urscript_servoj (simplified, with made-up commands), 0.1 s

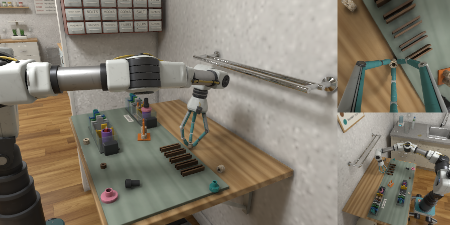R joints 100 22 -113 46 -69 86 81, 690 -164 810, -16 0 -99, -50 86 8, 20, tips 0 -17 199, 13 8 199, -14 8 199. Torso joints 269. Base. Camera 186 -972 1332, 41 83 -38, 90 -44 0
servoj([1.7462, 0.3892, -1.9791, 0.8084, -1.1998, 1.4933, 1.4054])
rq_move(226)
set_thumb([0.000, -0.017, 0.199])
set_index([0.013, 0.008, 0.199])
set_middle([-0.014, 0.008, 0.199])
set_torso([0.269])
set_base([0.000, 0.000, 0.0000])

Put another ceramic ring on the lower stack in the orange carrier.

servoj([1.8028, 0.4376, -1.9685, 0.9327, -1.2183, 1.4717, 1.4772])
rq_move(248)
set_thumb([0.000, -0.005, 0.195])
set_index([-0.004, -0.003, 0.192])
set_middle([0.003, 0.000, 0.193])
set_base([0.000, 0.000, 0.0002])
